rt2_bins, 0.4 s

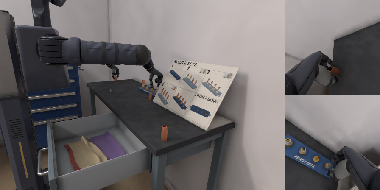R 682 -56 874, 0 0 -100, 100 -8 0, 15, tips 16 26 125, 15 68 125, 6 43 74, -10 40 66, -21 39 60. L 624 505 836, 1 0 -100, -91 -41 0, 20, tips 15 -22 124, 15 -72 125, 7 -43 74, -10 -41 66, -21 -40 59. Base. Camera 4 -938 1147, 52 80 -30, 84 -54 3

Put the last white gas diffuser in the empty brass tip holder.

0 78 169 135 129 128 153 215 128 128 128 128 128 128 128 128 128 128 128 128 128 128 128 128 128 128 128 128 128 201 128 128 128 128 128 128 128 128 128 128 128 128 128 128 128 128 128 128
